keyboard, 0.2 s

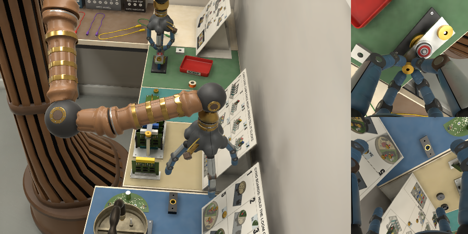R 129 960 832, 0 100 0, -21 0 98, 195, tips 0 -110 179, 109 0 179, 0 109 179, -109 0 179. L -29 1090 1731, 0 100 0, -11 0 -99, 23, tips 0 19 179, 24 1 179, 0 -23 179, -19 0 179. Base. Camera 1973, 3 67 74, 100 -5 0

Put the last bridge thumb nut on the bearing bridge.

L> z8 thumb 0 7 0 index 5 -1 0 middle 0 -4 0 ring -7 0 0
